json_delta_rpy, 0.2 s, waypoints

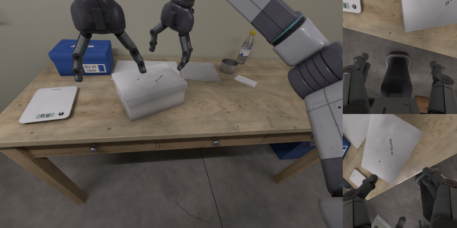R 656 -181 262, 17 15 -97, -71 -66 -23, 97, tips 0 -58 146, 12 57 147, -12 57 147. L 565 -10 277, 0 0 -100, 0 -100 0, 126, tips 0 75 145, 12 -74 147, -12 -74 147. Camera 210 -31 468, 65 -27 -71, -32 -95 8

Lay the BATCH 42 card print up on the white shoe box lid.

{"right": {"position": {"x": -0.1, "y": 0.4, "z": -0.7}, "rotation": {"roll": -0.1, "pitch": 0.2, "yaw": 0.0}, "grip": 1.00, "thumb": {"thumb_x": 0.0, "thumb_y": -18.0, "thumb_z": -1.0}, "index": {"index_x": 0.0, "index_y": 17.0, "index_z": -1.0}, "middle": {"middle_x": 0.0, "middle_y": 17.0, "middle_z": -1.0}}, "left": {"position": {"x": 0.2, "y": 0.0, "z": 0.0}, "rotation": {"roll": -0.1, "pitch": -0.1, "yaw": 0.0}}}
